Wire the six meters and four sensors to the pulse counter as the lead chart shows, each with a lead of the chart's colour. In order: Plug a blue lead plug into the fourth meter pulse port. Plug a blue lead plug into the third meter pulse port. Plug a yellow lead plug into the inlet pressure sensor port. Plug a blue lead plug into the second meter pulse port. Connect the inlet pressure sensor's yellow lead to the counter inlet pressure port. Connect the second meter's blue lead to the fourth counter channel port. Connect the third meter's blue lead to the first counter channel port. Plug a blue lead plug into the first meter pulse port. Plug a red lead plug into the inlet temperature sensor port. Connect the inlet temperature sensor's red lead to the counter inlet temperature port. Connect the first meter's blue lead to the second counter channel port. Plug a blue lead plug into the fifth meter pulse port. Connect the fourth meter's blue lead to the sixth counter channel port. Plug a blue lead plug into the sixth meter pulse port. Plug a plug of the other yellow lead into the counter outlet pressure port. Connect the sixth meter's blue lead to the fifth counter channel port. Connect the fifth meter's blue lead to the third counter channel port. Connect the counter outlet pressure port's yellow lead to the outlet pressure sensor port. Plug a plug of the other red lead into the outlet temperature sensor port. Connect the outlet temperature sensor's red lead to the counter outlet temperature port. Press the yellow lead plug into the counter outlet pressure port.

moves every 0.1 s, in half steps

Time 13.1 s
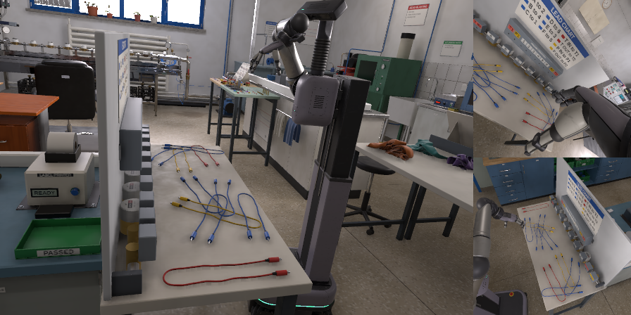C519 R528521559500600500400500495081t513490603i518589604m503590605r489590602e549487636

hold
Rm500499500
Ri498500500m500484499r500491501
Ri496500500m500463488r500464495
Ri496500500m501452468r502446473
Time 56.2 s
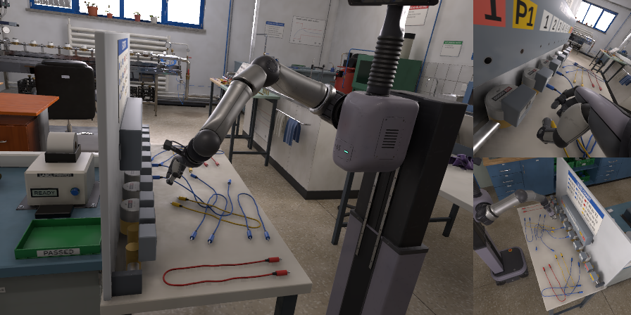C519 R459600470456589490478500597013t514522590i514557591m506537562r492533555e522517497

hold
hold
R504500502500506500500
R508500501500514502500
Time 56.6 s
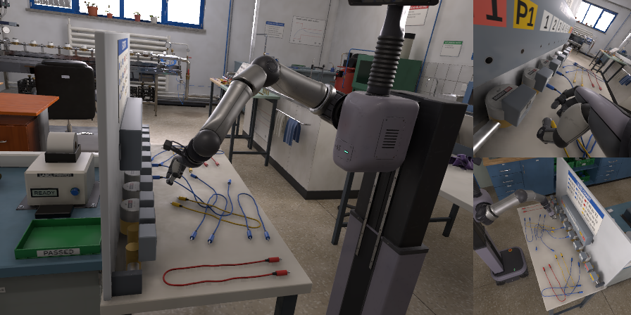C519 R459600470456589490479500598013t514522590i514557591m506537562r492533555e522517497

R516504503500526504500
R525508508500534504500
R535514516500540506500
R544520523500542506500
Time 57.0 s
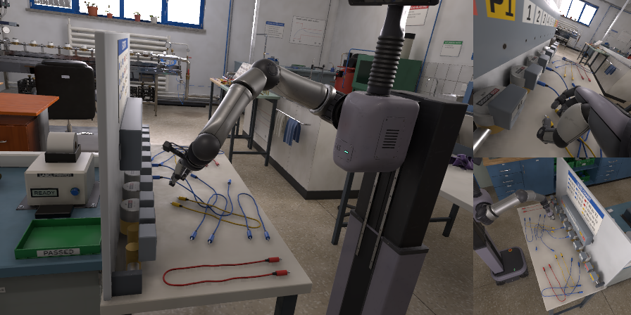C519 R463602472452588499497500600013t514522590i514557591m506537562r492533555e522520495

R550522525500542506500
R550524525500542504500
R543530519500540504500
R533538516500540504500
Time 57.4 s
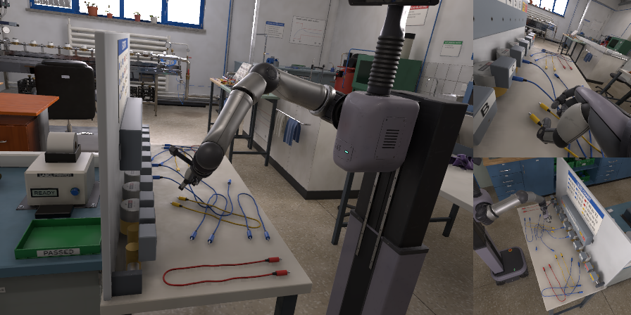C519 R470606476451586510520500598013t514522590i514557591m506537562r492533555e521522493

R521548509502538506500
R512554505502534504500
R506544500502522502500
R502528500
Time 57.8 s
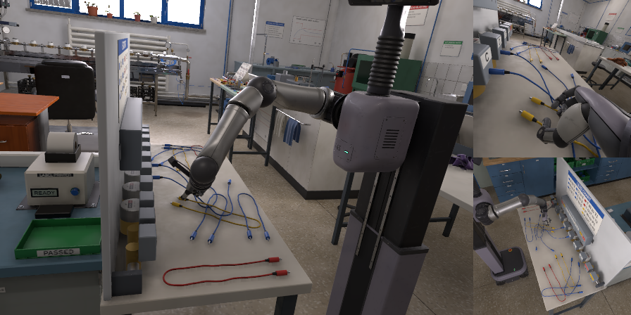C519 R473615478452585523543500590013t514522590i514557591m506537562r492533555e521532490

R502514500
hold
hold
hold
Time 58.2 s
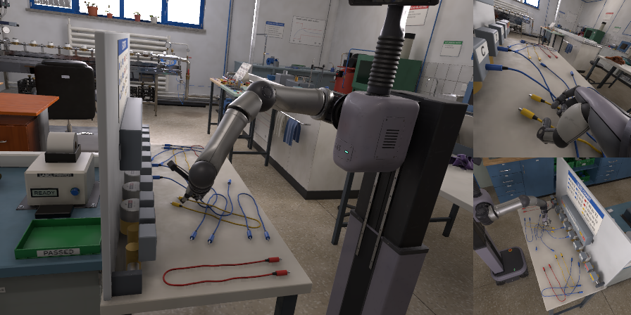C519 R473617478453585523544500590013t514522590i514557591m506537562r492533555e521534490

R490506505500496502500
R479516512500492502500
R469526518498490500500
R467532518498490500500
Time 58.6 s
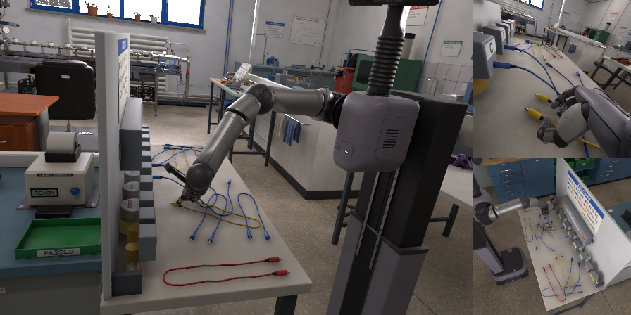C519 R469621480451585521540500592013t514522590i514557591m506537562r492533555e520537490

R471532516
R479530512t500504500i500496500
R488522505i501495500
R496516500t500504500
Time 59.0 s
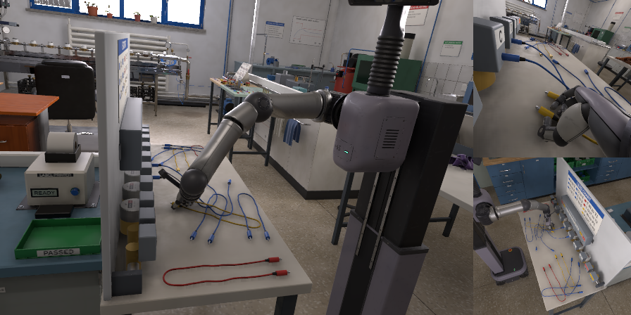C519 R465626482451585520538501592009t514524590i515554592m506537562r492533555e520543491

R500508500i501495500
Rt500502500i500495500
Ri500495500
Rt500502500i500495500
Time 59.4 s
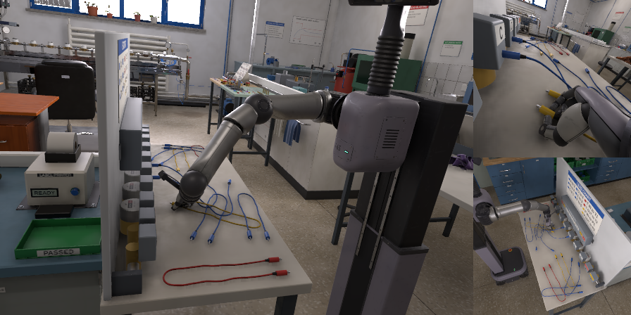C519 R465627482451585520538501593004t515527590i515549592m506537562r492533555e520544490

Rt500502499i500496498
Rt501508496i502491495m500500498r500501498
R502496498t502514492i503486490m500500497r500500497
R502490500t502517491i503485490
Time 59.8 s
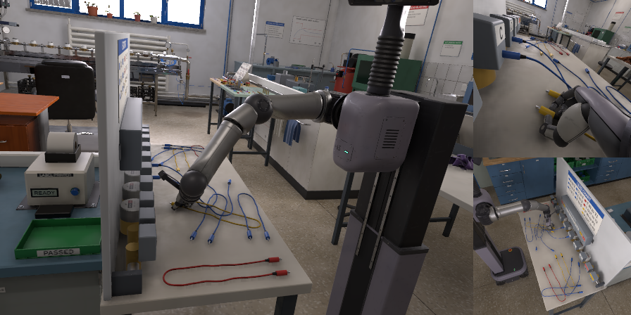C519 R465627482451585520538501593002t515528590i516547591m506537561r492534554e520544491

R502482500i503485490m500500497r500500498
R502474500m500500497r500500498
R502452500r500500498
R502426500m500500497r500500498
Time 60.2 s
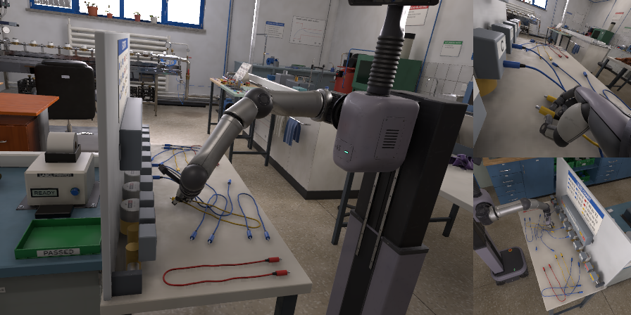C519 R465621482451585520538501593002t514528590i515547591m506537557r492534551e520540491

R502408500
R504406500m500500498r500500498
R502426500m500500498r500501498
R502452500
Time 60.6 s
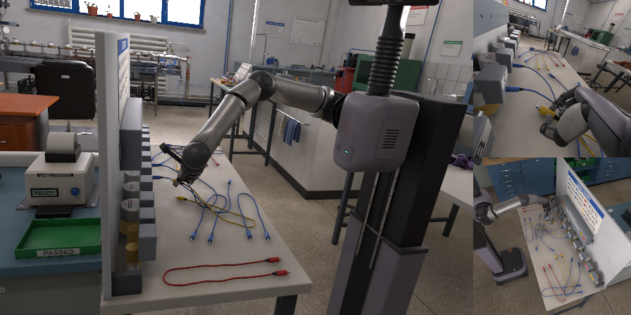C519 R465606482450585519538501593002t514528590i515547591m506537554r492534549e520528495

hold
R502490500m500501499r500501499
hold
hold
hold
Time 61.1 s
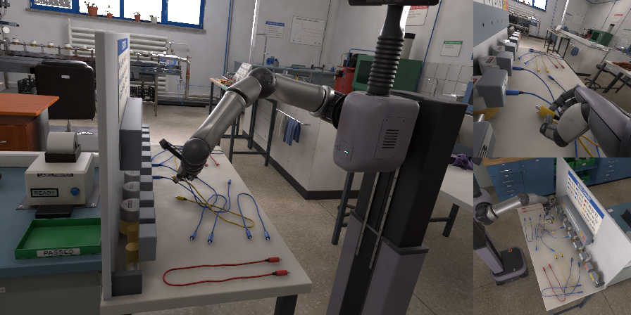C519 R465604482451585520538501593002t514528590i515547591m506538553r492536547e520526495

hold
B500508500
B500521500
R503498492502500500500 B501535499
